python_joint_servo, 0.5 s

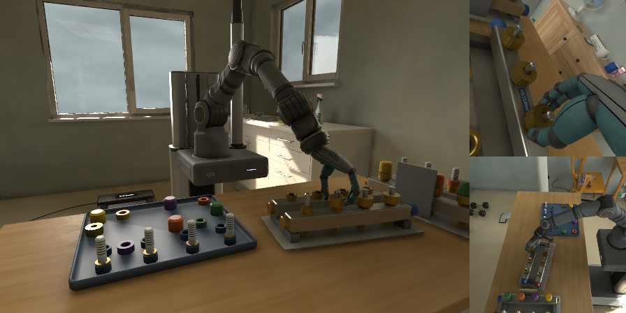R joints -19 40 -18 85 53 29 -60, 613 103 91, 0 1 -100, 89 45 0, 29, tips 12 18 104, 20 59 105, 5 60 105. Torso joints 573. Base. Camera 1050 -329 307, -90 39 -21, 39 92 0
arm.servo_j([-0.324, 0.704, -0.320, 1.490, 0.925, 0.509, -1.043])
arm.gripper.move(0.029)
arm.move_thumb(0.012, 0.018, 0.104)
arm.move_index(0.020, 0.059, 0.105)
arm.move_middle(0.005, 0.060, 0.105)
torso.move(0.573)
base.move(0.000, 0.000, 0.000)

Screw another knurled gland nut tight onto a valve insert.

arm.servo_j([-0.407, 0.696, -0.390, 1.529, 0.896, 0.439, -0.876])
arm.gripper.move(0.014)
arm.move_thumb(0.014, 0.035, 0.100)
arm.move_index(0.019, 0.050, 0.103)
arm.move_middle(0.005, 0.051, 0.102)
